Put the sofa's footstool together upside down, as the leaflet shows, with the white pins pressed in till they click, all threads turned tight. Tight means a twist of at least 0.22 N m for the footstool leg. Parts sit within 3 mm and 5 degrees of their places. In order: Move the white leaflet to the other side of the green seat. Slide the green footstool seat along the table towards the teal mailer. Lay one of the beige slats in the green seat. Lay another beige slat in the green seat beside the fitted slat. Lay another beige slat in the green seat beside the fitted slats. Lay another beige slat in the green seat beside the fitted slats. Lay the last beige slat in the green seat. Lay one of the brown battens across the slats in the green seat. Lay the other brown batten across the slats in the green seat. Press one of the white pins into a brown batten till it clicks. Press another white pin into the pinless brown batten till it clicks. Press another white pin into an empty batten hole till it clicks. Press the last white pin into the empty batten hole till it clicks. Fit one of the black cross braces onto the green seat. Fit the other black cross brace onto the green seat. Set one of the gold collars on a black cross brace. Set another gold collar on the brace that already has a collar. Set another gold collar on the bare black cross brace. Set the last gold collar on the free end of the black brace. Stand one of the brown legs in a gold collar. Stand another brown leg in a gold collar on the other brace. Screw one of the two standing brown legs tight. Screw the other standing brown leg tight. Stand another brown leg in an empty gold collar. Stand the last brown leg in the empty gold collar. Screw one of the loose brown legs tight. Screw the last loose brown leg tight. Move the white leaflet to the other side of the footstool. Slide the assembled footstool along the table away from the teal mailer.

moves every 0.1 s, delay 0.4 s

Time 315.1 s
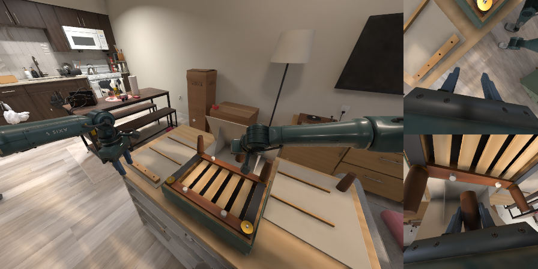C531 R543593364505577563400502505036e605528294 L426601350510600501501500400050e387537283

R443499495500489501500
R443500494500489501500
R443500494500489500500
R442499494501489500500
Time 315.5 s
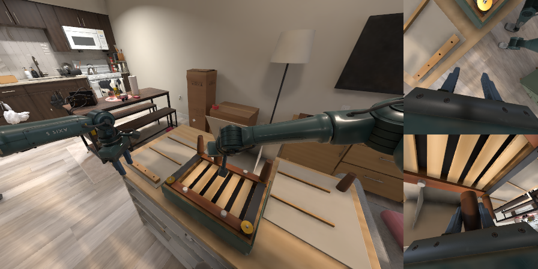C531 R519593362494577563401502489036e591527302 L426601350510600501501500400050e387537283

R442499495501489501500
R444502495500489501500
R451513495500490500500
R459525495500492500500
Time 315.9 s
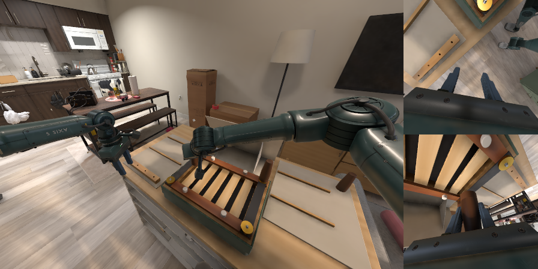C531 R495593360484577561404502473036e574529307 L426601350510600501501500400050e387537283

R476530497500495500500
R491528499
R499517500
hold
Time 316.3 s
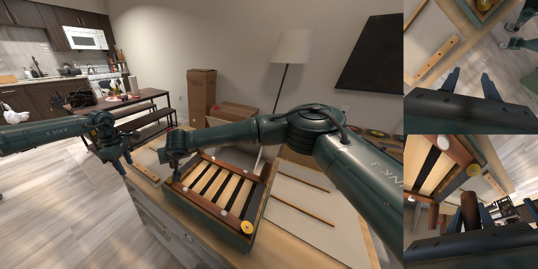C531 R472597358475577558409502459036e557532309 L426601350510600501501500400050e387537283

hold
hold
hold
R503502495501500500500
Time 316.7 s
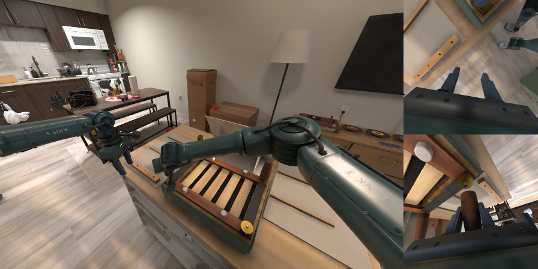C531 R468606358473577557410502456036e551539309 L426601350510600501501500400050e387537283

R505504490
R506505488502500500500
R505505491
R503507495
R501508498
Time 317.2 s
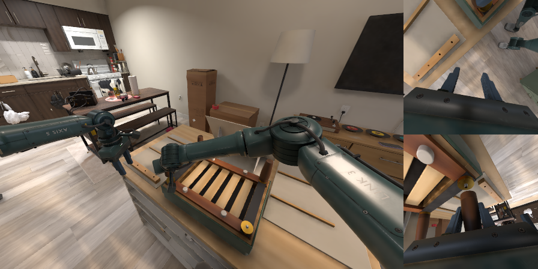C531 R468607356473577558410502456036e552539309 L426601350510600501501500400050e387537283

R500506499
hold
R500502500500500499500
hold
